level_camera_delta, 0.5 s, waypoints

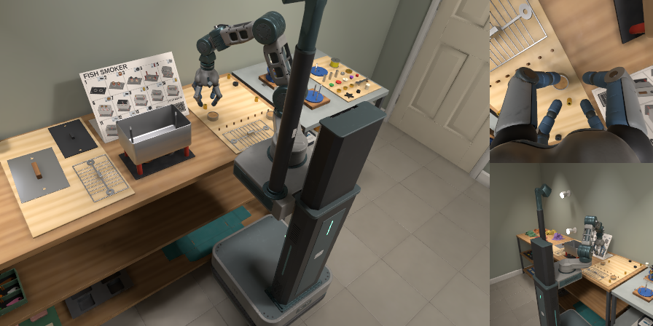R -90 925 1393, 0 100 -1, -82 1 57, 59, tips 0 -40 157, 40 0 157, 0 39 157, -40 0 157. Base. Camera 1063, 6 68 73, 100 -9 0

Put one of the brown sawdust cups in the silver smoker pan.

R529591537501495500507t500497500i503500501m500504501r498500501 B500500500
